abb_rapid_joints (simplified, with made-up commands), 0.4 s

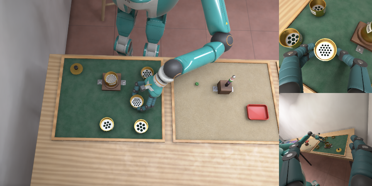R joints -10 36 74 136 -52 76 -99, 250 -360 314, 72 69 -7, 63 -70 -33, 126, tips 0 -75 146, 12 74 147, -12 74 147. L joints 50 42 -28 99 -121 72 -95, 564 123 34, 40 -45 -80, -75 -66 -1, 52, tips 0 35 145, 12 -34 147, -12 -34 146. Torso joints 469. Base. Camera 928 184 1122, -34 -5 -94, -25 97 3
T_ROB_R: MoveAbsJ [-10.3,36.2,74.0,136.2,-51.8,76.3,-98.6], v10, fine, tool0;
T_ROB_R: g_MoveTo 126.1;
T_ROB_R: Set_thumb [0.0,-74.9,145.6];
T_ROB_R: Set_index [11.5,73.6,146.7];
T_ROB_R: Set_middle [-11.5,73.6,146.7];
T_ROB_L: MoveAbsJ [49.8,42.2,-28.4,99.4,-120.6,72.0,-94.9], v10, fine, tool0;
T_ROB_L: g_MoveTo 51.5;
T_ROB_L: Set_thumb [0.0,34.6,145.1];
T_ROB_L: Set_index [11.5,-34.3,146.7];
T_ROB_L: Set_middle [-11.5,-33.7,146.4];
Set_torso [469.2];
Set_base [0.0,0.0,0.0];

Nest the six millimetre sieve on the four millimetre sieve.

T_ROB_R: MoveAbsJ [-10.3,36.1,73.9,136.2,-51.8,76.4,-98.6], v10, fine, tool0;
T_ROB_L: MoveAbsJ [53.5,41.4,-27.8,107.9,-121.5,79.8,-85.5], v200, fine, tool0;
T_ROB_L: g_MoveTo 37.0;
T_ROB_L: Set_thumb [0.0,25.6,143.6];
T_ROB_L: Set_index [11.5,-26.4,145.6];
T_ROB_L: Set_middle [-11.5,-26.8,145.4];
